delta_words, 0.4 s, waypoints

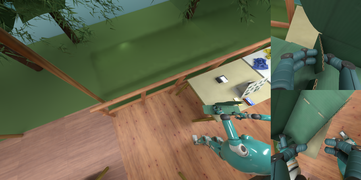R 1391 1504 169, -19 96 19, 64 27 -72, 41, tips 0 -30 130, 12 29 130, -12 29 130. L 1224 1579 318, -4 49 87, 96 -22 17, 0, tips 0 12 129, 12 -4 130, -12 -6 129. Base. Camera 1616, -6 92 38, 100 7 0

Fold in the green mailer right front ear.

R right 65 down 24 near 29 tipaway 3 ccw 16 tipleft 4 open 1t500500500i500500500m500500500 L left 1 down 13 away 1 tipaway 3 ccw 1 close 1t500488493i500508495m500512495 B500500500
